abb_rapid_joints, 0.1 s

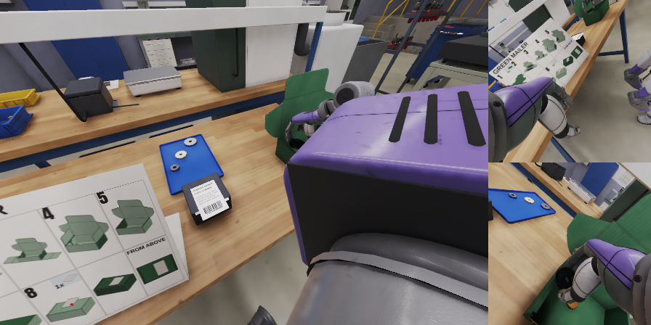R joints 6 40 63 113 62 -92 -14, 305 -548 119, 0 1 -100, 99 -16 0, 48, tips 15 13 124, 24 75 126, 6 76 125, -10 43 56. L joints 75 127 -76 130 141 -41 -81, 249 371 134, 0 0 -100, -57 82 0, 42, tips 15 -18 124, 21 -75 125, 4 -75 126, -13 -76 122. Torso joints 402. Base. Head -50 45. Camera 148 -62 484, 45 -54 -71, -77 -64 0
T_ROB_R: MoveAbsJ [5.7,40.2,63.2,113.0,61.7,-91.8,-14.5], vmax, fine, tool0;
T_ROB_R: g_MoveTo 47.6;
T_ROB_R: Set_thumb [14.5,13.3,124.4];
T_ROB_R: Set_index [24.3,75.5,125.8];
T_ROB_R: Set_middle [5.8,76.2,125.4];
T_ROB_R: Set_ring [-10.0,42.9,55.8];
T_ROB_L: MoveAbsJ [75.2,126.8,-76.0,130.4,140.5,-41.1,-80.7], vmax, fine, tool0;
T_ROB_L: g_MoveTo 41.9;
T_ROB_L: Set_thumb [14.8,-18.3,124.3];
T_ROB_L: Set_index [21.3,-75.4,125.4];
T_ROB_L: Set_middle [3.9,-75.1,125.6];
T_ROB_L: Set_ring [-12.8,-75.8,121.8];
Set_torso [401.8];
Set_base [0.0,0.0,0.0];
Set_head [-50.0,45.0];

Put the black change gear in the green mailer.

T_ROB_R: MoveAbsJ [5.4,42.9,66.7,104.1,61.2,-90.2,-18.8], vmax, fine, tool0;
T_ROB_R: g_MoveTo 32.7;
T_ROB_R: Set_thumb [15.7,24.6,123.3];
T_ROB_R: Set_index [23.7,70.8,125.2];
T_ROB_R: Set_middle [5.9,70.6,124.3];
T_ROB_R: Set_ring [-9.9,42.0,56.4];
T_ROB_L: MoveAbsJ [75.1,126.8,-75.9,130.4,140.5,-41.1,-80.7], vmax, fine, tool0;
T_ROB_L: Set_thumb [14.9,-18.7,124.2];
T_ROB_L: Set_index [21.3,-74.8,125.4];
T_ROB_L: Set_middle [3.9,-74.4,125.5];
T_ROB_L: Set_ring [-12.7,-75.0,121.8];
Set_head [-49.9,45.0];
